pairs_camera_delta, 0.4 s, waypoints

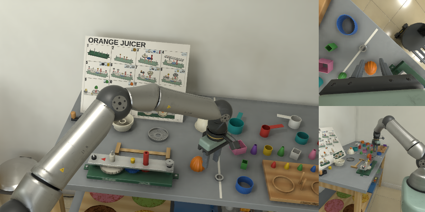R 183 198 1278, -6 81 59, -77 34 -54, 44. Base. Camera 990, 5 -81 -59

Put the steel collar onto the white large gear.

position x=+41 y=+52 z=+37 rotation rx=+1.7 ry=-20.3 rz=-15.1
